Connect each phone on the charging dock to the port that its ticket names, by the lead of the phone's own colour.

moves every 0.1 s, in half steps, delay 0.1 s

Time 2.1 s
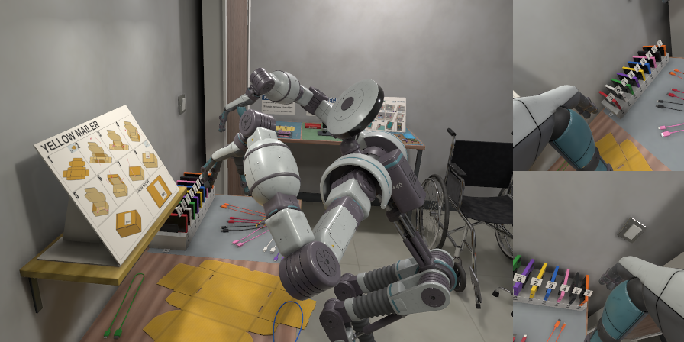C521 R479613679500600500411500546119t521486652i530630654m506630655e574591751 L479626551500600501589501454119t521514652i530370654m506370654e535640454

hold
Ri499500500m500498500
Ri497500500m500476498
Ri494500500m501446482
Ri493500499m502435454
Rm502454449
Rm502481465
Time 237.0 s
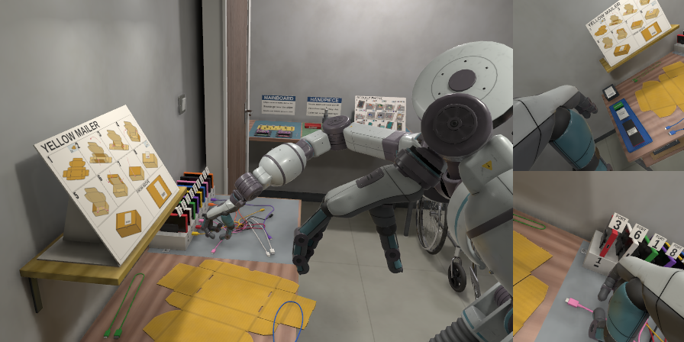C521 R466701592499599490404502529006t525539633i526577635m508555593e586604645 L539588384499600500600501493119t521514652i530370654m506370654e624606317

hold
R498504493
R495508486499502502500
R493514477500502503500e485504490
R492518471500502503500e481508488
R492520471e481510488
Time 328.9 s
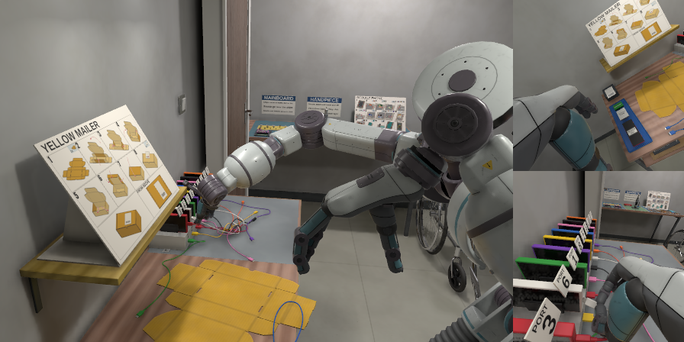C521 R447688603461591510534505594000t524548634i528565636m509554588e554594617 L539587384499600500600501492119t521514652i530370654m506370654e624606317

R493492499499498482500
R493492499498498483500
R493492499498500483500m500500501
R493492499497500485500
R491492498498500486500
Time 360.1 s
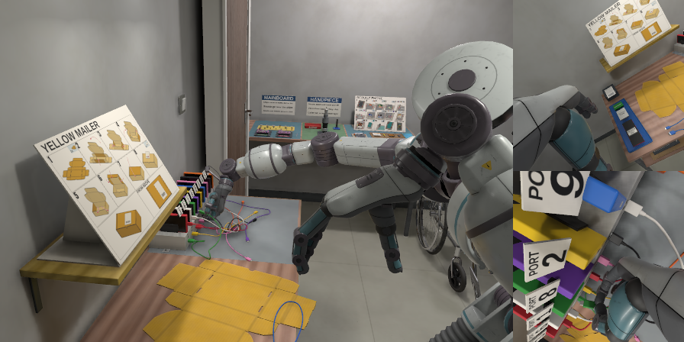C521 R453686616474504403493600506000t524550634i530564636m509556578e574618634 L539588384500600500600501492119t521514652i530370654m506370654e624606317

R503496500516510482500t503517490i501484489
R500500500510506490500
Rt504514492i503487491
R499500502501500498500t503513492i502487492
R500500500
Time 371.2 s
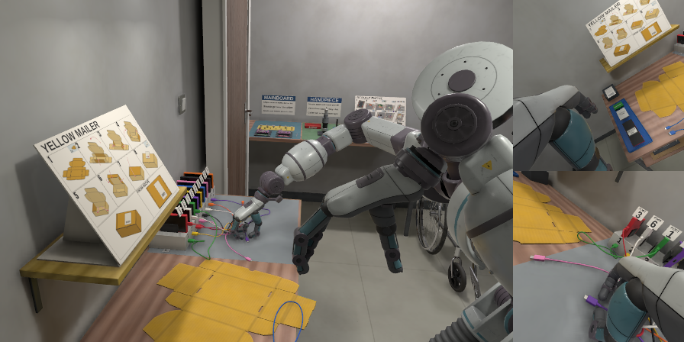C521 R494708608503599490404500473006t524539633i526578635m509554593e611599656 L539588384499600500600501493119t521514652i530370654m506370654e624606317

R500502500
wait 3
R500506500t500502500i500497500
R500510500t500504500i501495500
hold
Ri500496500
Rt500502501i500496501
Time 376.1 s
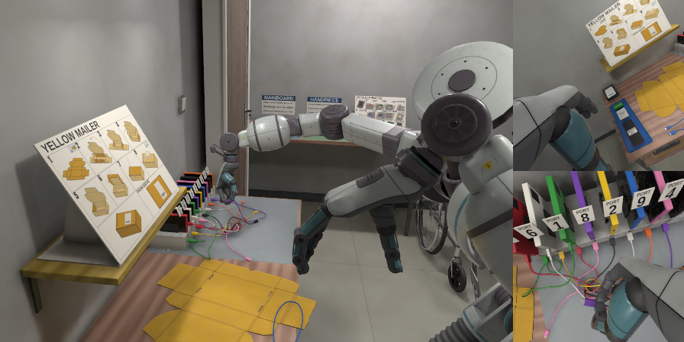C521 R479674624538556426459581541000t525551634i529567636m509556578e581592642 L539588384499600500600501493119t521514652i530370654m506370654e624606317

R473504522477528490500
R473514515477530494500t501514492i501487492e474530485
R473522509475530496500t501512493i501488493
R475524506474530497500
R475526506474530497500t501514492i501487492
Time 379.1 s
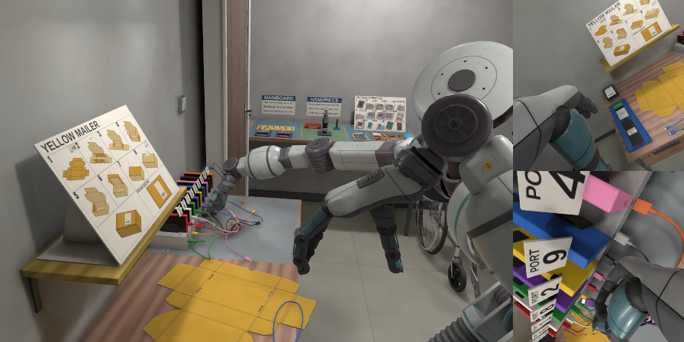C521 R454686629475498403485599502000t524551634i527568636m509556579e568623629 L539588384499600501600501493119t521514652i530370654m506370654e625606318

R505500494 B501494502
R505500494500502500500 B501493503
R508502493 B501492503
R508500493 B501491504
R508500493500502500500 B500490504
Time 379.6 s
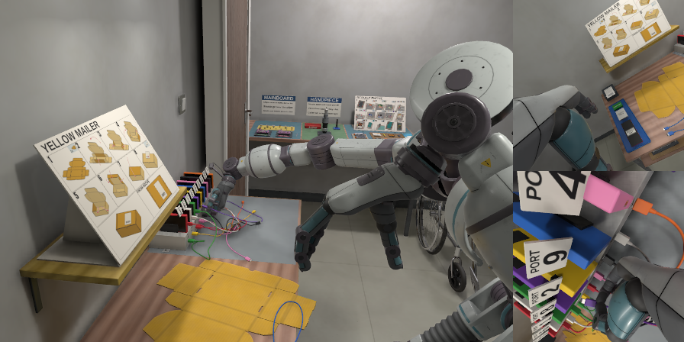C521 R454686629475498403485599502000t524551634i527568636m509556579e571622635 L540588387499600501600501494119t521514652i530370654m506370654e626606321

R507500491 B500489504
R510498490 B501488504
R510500490500502500500 B502488505
R510500490 B502487505
R510502487500502500500 B501486506
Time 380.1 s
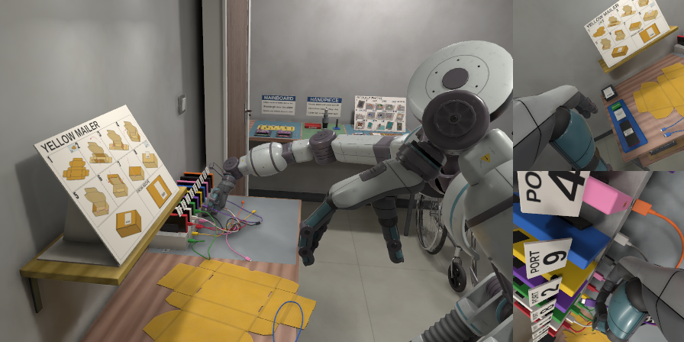C521 R454686629475498403485599501000t524551634i527568636m509556579e574619645 L541587391499600500600501495119t521514652i530370654m506370654e628606326

R511500489500502500500 B501485506
R513500487500502500500e520484516 B501485506
R514498488500504500500 B501485506
R514500485 B502484506
R514500485 B502483507
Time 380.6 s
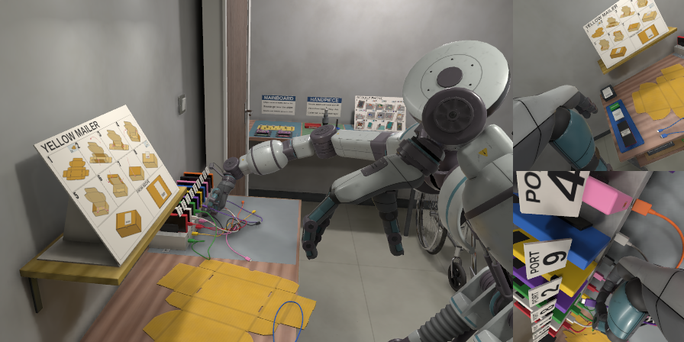C521 R454686629475498403485599501000t524551634i527568636m509556579e576616655 L544588396499600500600501497119t521514652i530370654m506370654e632606333

R513500487500502500500 B502483507
R514502485 B501483507
R515500487500504500500 B501482507
R515498484 B502482507
R515498484500504500500 B502482507
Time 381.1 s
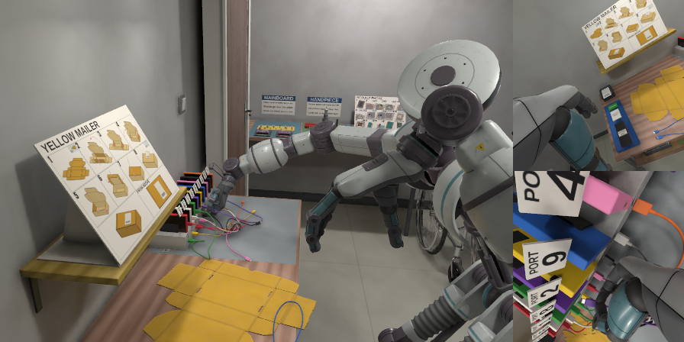C521 R454686629475498403485599501000t524551634i527568636m509556579e577615666 L546588402499600501600501500119t521514652i530370654m506370654e635606341

R512502484 B502482507
R514502483501502498500 B502482507
R514500485500502500500 B502482507
R515498487500502500500 B501482507
R515500484500502500500 B501483507
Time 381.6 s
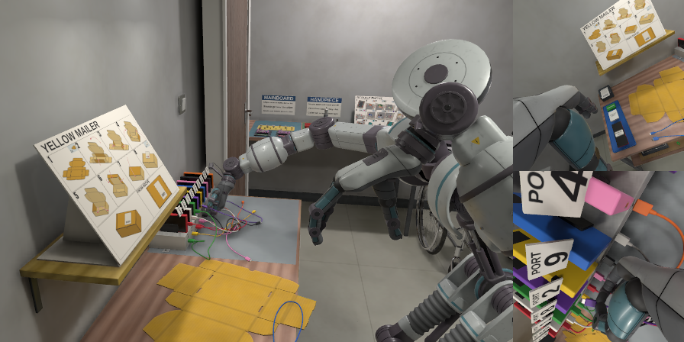C521 R454686630475498403485599501000t524551634i527568636m509556579e578613677 L547588409499600500600501503119t521514652i530370654m506370654e639606350

R515500484500502500500 B501483507
R514500485500504500500 B502483507
R514500485 B502483507
R513500487500502500500 B502484506
R513502487500502500500 B501484506
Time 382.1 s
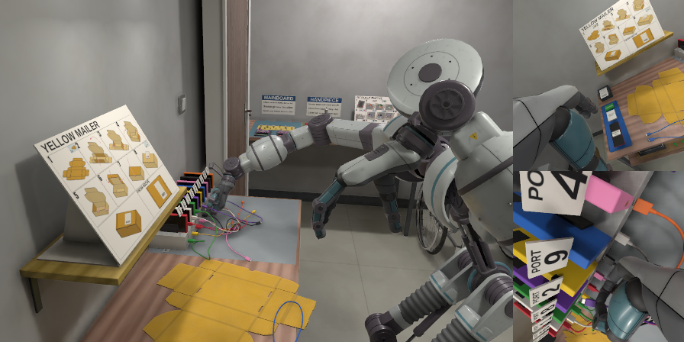C521 R454686629475498403485599501000t524551634i527568636m509556579e577612687 L549588414499600500600501505119t521514652i530370654m506370654e642606358

R513500487500502500500 B501485506
R511500486500502500500 B501485506
R510500487500502500500 B502486506
R511500489500502500500 B501487505
R510500490500502500500 B501488505
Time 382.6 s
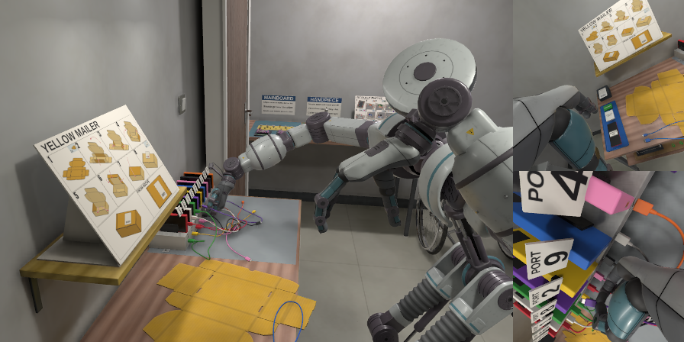C521 R454686629476498403485599501000t524551634i527568636m509556579e576611694 L551587420499600500600501507119t521514652i530370654m506370654e645606366

R510500490500502500500 B501488504
R509498489 B501489504
R507500491500502500500 B501490504
R506500492 B501491504
R506500492e502490501 B501492504
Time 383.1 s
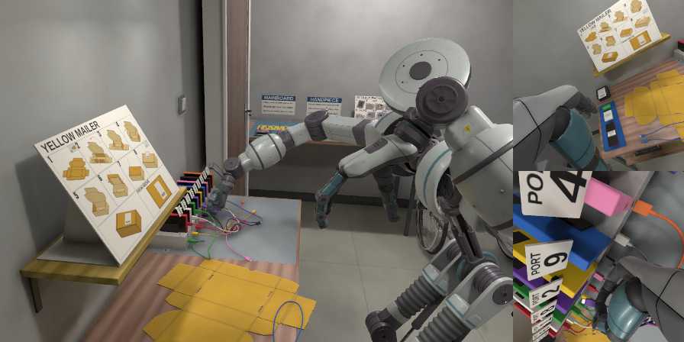C521 R454686630475498403485599501000t524551634i527568636m509556579e575610701 L552587424499600500600501509119t521514652i530370654m506370654e647606372

R507500495e502492501 B501493503
R504500495500502500500 B500494502
R505502497 B500495502
B500496502
R502498497
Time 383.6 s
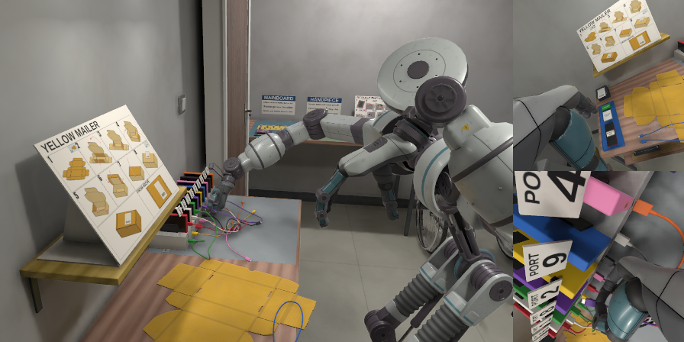C521 R454686630475498403485599501000t524551634i527568636m509556579e574609704 L552588426499600500600500510119t521514652i530370654m506370654e648606375

B500498500
hold
hold
hold
hold
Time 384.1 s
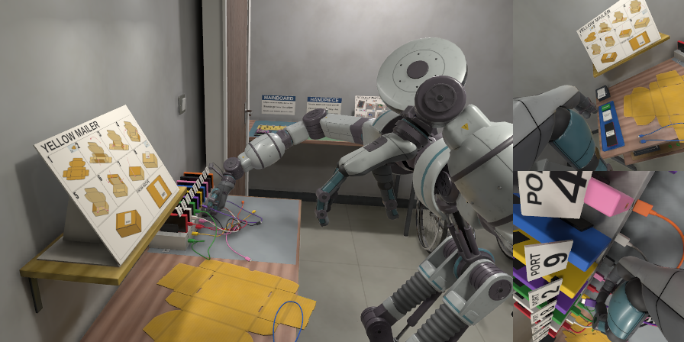C521 R454686630476498403485599501000t524551634i527568636m509556579e573609705 L552588427499600500600501510119t521514652i530370654m506370654e648606376

hold
R501500498496504499500
R501502498490508500500
R502504494483512499500
R503504492476516499500
R502504491473520499500
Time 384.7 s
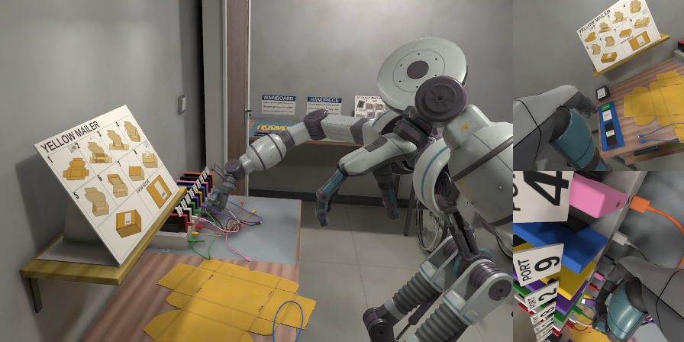C521 R454686629471492405486599496000t524551634i527568636m509556579e575611705 L552588427499600500600501510119t521514652i530370654m506370654e648606376

R503504492476520499500t502514492i503486492
R502502494483514499500t503516490i503484490
R501502498488508499500
Rt502513493i502488493m500500499
R500500500497502500500t501513492
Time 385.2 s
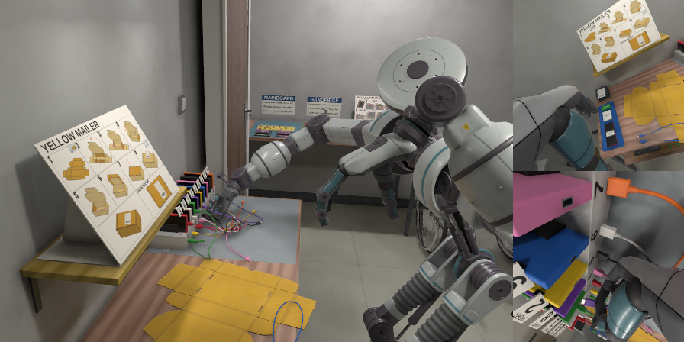C521 R454686628458476412485597480000t525551634i529567636m509556579e579616706 L552588427499600500600501510119t521514652i530370654m506370654e648606376

hold
R500500500m500500501
hold
hold
R496500499503500500500
R490500500503502500500
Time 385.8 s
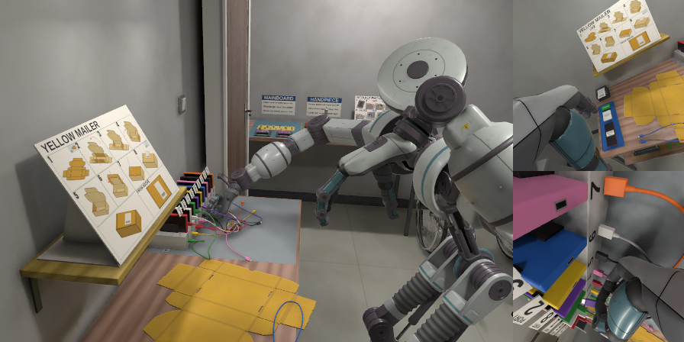C521 R454686628458474413485597479000t524551634i527568636m509556579e579617706 L552588427499600500600501510119t521514652i530370654m506370654e648606376

R486500499503502500500
R487502500
R489502501
R492502501t503515491i503485491
R493502502502500501500t503518489i504483489
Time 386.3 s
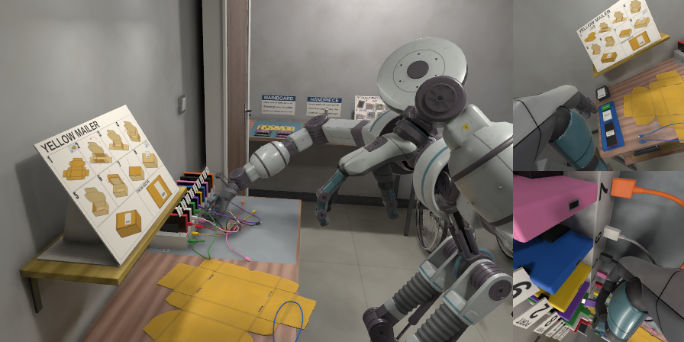C521 R451686628457476413485597481000t524551634i527568636m509556579e577617706 L552588427499600500600501510119t521514652i530370654m506370654e648606376

R496502505t503520487i504481487
R495504506t504522485i504479486
R494506508t505524483i506477484
R494504508498500499500t505525482i505476483
R495502509498500496500
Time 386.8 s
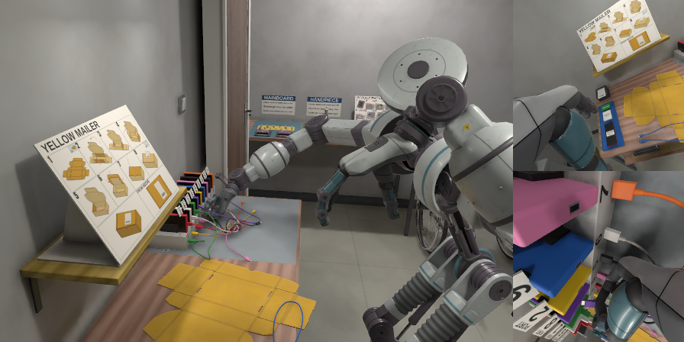C521 R451687628457477413485597482000t524552634i527567636m509556579e577617705 L553588427499600500600501510119t521514652i530370654m506370654e648606376

R494500508497500490500
R495498506495500483500
R493496505495500481500
R492494504495500481500
R493492502495500483500e490482497
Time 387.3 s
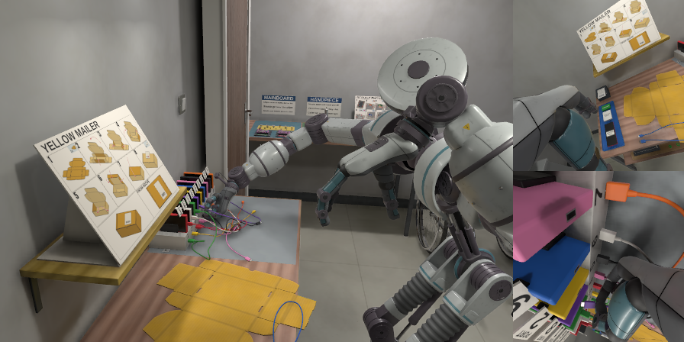C521 R451686629454479414494598479000t524552634i528567636m509556579e576615705 L553587427499600500600501510119t521514652i530370654m506370654e648606376

R490492503495502483500e488482496
R490492503495500483500
R490492503495500483500
R489494504494500485500
R489492504495500486500
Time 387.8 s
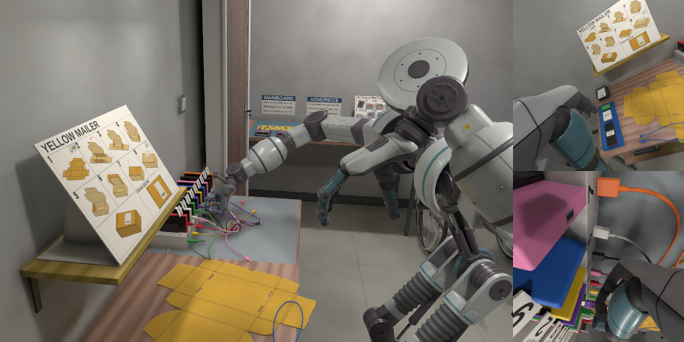C521 R451684628451482415508596475000t524552634i528567636m509556579e574612705 L553587427499600500600501510119t521514652i530370654m506370654e648606376

R488490506495500486500
R488490506497500488500
R488492503497500488500
R486494502497500490500
hold
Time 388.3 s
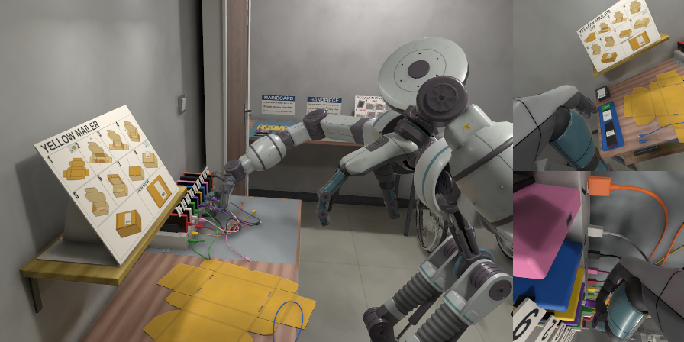C521 R451683629449485415519594472000t524552634i528567636m509556579e573610704 L553587427499600500600501510119t521514652i530370654m506370654e648606376

Rt505525483
R488500503
hold
hold
R492500504
R496500502
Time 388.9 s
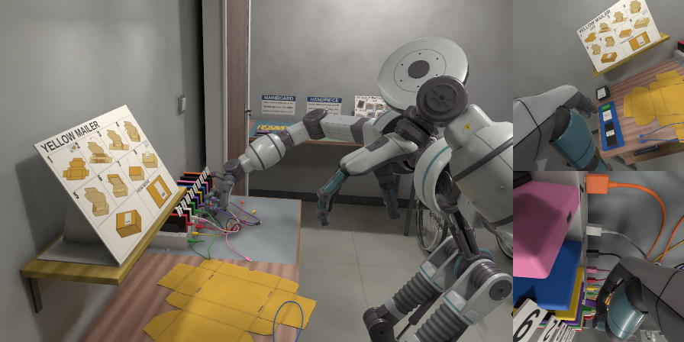C521 R451682629449486415522593471000t524552634i528567636m509556579e573610704 L553587427499600500600501510119t521514652i530370654m506370654e648606376

R504500501
R513500500
R516500500
R514500498t504522486i504479486m500500499
Rt503518489i503482489m500501497
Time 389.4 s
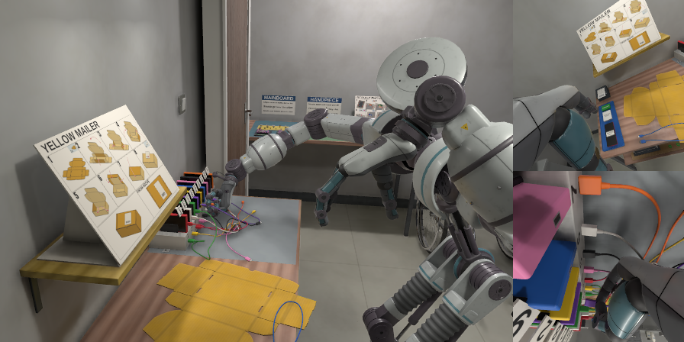C521 R453682629448486416521593471000t524552634i528567636m509556579e575609705 L552588427499600500600501510119t521514652i530370654m506370654e648606376

Rt502514491i502486491
Rt502512493i502488493m500500499
Rm500499501
Rt500513492m500499502
Ri499487492
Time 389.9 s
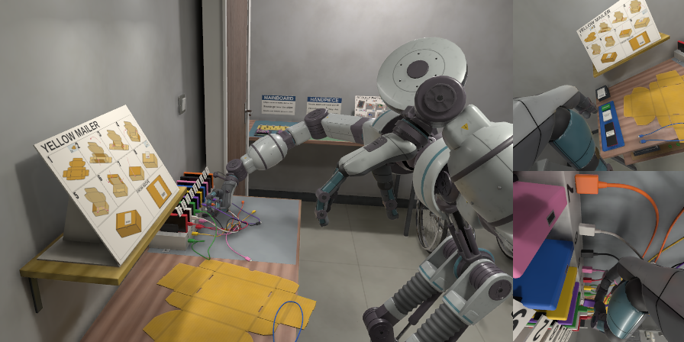C521 R454682629449486415521593471000t526552634i531567636m509556577e576609706 L552588427499600500600501510119t521514652i530370654m506370654e648606376

Rt500514492
Rt500514491
Rt501515491i500486491
R500502500507498501500i500485491
R501502498517494501500t502516490i502485490
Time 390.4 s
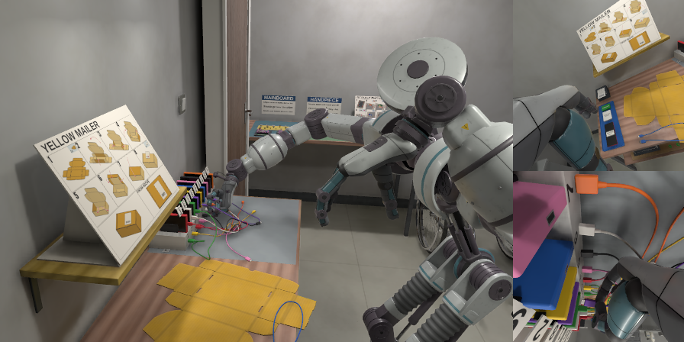C521 R454682629449486415521593471000t524552634i528567636m509556578e576609706 L552588427499600500600501510119t521514652i530370654m506370654e648606376

R503502500526492503500t503513492i503487492
R504502498533490503500t503514492i503486492e493464499
R504504498538490504500i503487492
R502504497539490502500t503516491i503485491
R502504497539490502500t504518489i504483489
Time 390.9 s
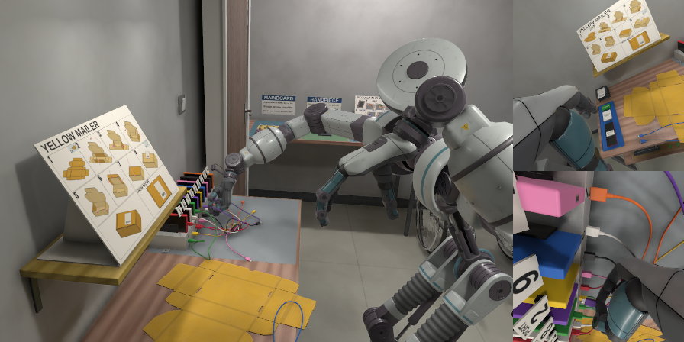C521 R455684628456508411520598499000t524552634i527567636m509556578e574603706 L552588427499600500600501510119t521514652i530370654m506370654e648606376

R502502497539490502500t504520487i504480487
R504502495538494500500t504522485i504478485
R502500497539498495500t505525483i505476483
R501498498539502492500t505526482i505476482e480470487
R500496497539504492500e480482487
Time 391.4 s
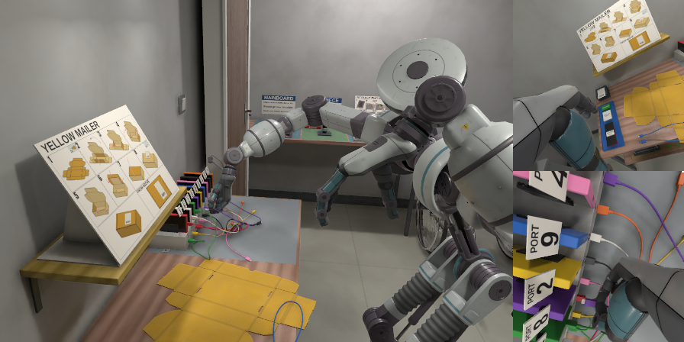C521 R456686628461538416519593533000t524552634i528567636m509556578e571594704 L552588427499600500600501510119t521514652i530370654m506370654e648606376

R500498497539506492500
R500500497540506491500
R500498497540504491500e464484474 Le500500500
R501500496539504492500
R501502496538506494500
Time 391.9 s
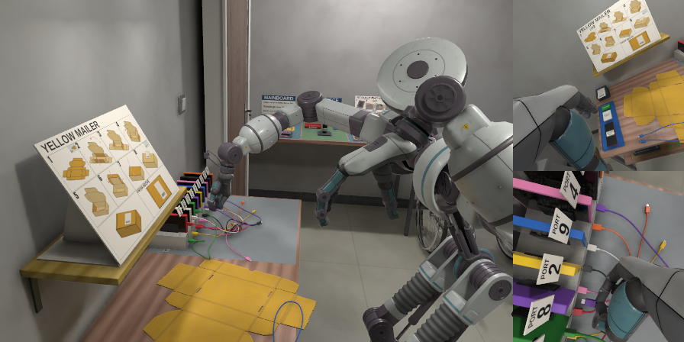C521 R456686629461566436526575561000t524552634i528567636m509556578e564588699 L552588427499600500600500510119t521514652i530370654m506370654e648606376

R500500497539506495500
R500498497541504494500e454492461 Le500500500
R501500496541504494500
R499504494541506494500
R499502494539506495500
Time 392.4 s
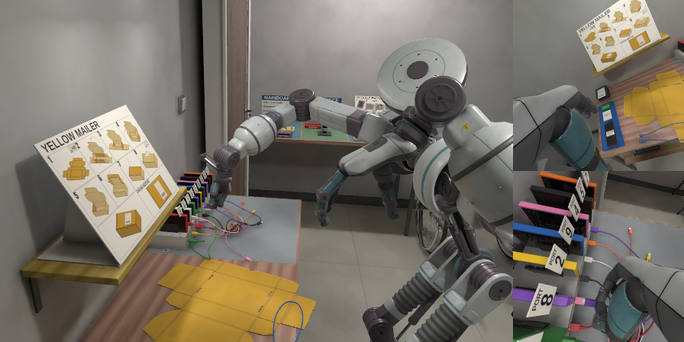C521 R456687630462584461531552580000t524552634i528567636m509556578e553585690 L552588427499600500600500510119t521514652i530370654m506370654e648606376

R501502496539506495500e448498447 Le500502500
R501504496539506495500e450514451 Le500504500
R498504496539504495500
R500506497539504495500
R498502496531504496500
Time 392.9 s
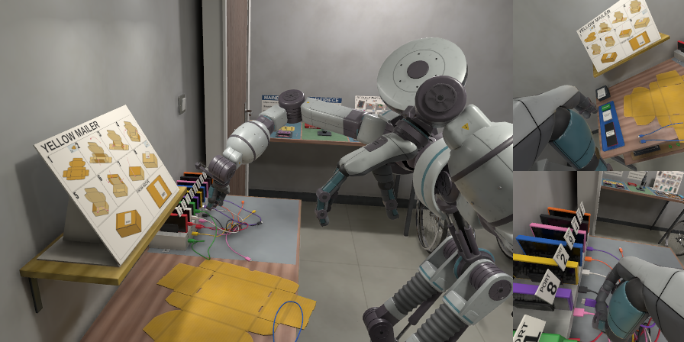C521 R455687631463593496536518592000t524552634i528567636m509556578e541584677 L552588427499600500600501510119t521514652i530370654m506370654e648606376

R500504497522504497500
Rt505524484i505477484
Rt504520487i504480487m500500499
R502500501t503516490i503484490m500501498
Rt503513492i503487492
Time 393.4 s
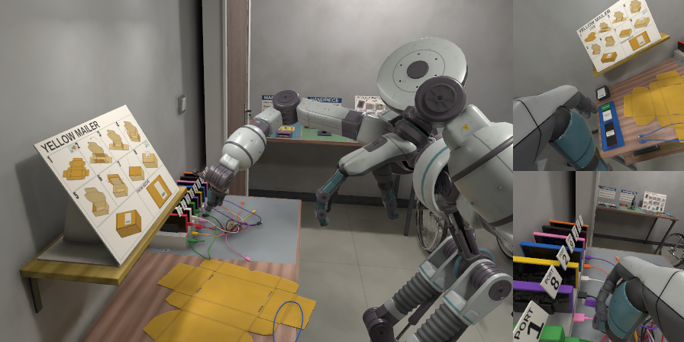C521 R455687631464593510538505592000t524552634i527567636m509556577e534584669 L552588427499600500600501510119t521514652i530370654m506370654e648606376

Rt502513492m499500500
Rm500499501
Rm500499502
hold
hold
R500500500494500501500
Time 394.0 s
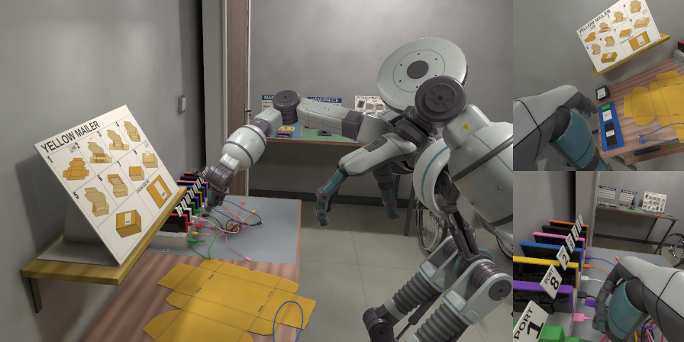C521 R455687631465593509538505592000t524552634i527567637m509556578e534584669 L552588427499600500600501510119t521514652i530370654m506370654e648606376

R503500500486500502500
R506500502475500503500
R508500503469500504500
R508498503466500504500t503515491i503486491
R507498501464500504500t503514492i503487492
